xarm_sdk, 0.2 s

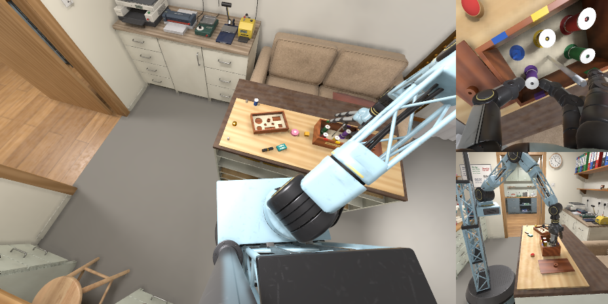R 513 -537 99, 5 5 -100, 76 65 7, 27, tips 0 -26 176, 30 111 168, 0 24 179, -30 111 168. Camera 1 200 952, 43 -2 -90, -5 -100 0
arm.set_servo_cartesian([513.4, -537.4, 99.2, 176.1, -0.1, 130.5])
arm.set_gripper_position(149)
arm.move_thumb(0.0, -26.0, 175.9)
arm.move_index(30.3, 110.5, 168.1)
arm.move_middle(0.0, 23.9, 178.7)
arm.move_ring(-30.3, 110.8, 168.1)

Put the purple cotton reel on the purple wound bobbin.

arm.set_servo_cartesian([513.5, -536.5, 100.0, 176.1, -0.1, 130.5])
arm.set_gripper_position(163)
arm.move_thumb(0.0, -27.5, 175.9)
arm.move_index(30.3, 110.4, 168.2)
arm.move_middle(0.0, 24.7, 178.0)
arm.move_ring(-30.3, 107.8, 170.1)
